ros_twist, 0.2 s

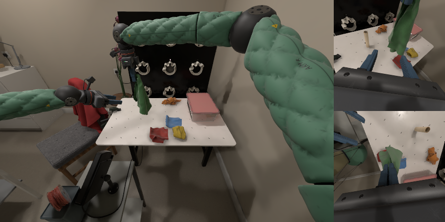R 789 213 381, 0 -9 -100, 100 3 0, 2. L 709 305 291, 64 -61 -46, -69 -73 0, 60. Base. Head 2 36. Camera 150 10 639, 80 3 -60, 4 -100 0

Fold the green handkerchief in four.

right_twist: {linear: {x: 0.000, y: 0.000, z: 0.000}, angular: {x: 0.00, y: 0.00, z: 0.00}}
right_gripper: {position: 0.004}
left_twist: {linear: {x: 0.008, y: -0.002, z: -0.006}, angular: {x: -0.09, y: 0.00, z: -0.33}}
left_gripper: {position: 0.057}
cmd_vel: {linear: {x: 0.000, y: 0.000}, angular: {z: 0.00}}
head: {pan: 0.00, tilt: 0.00}
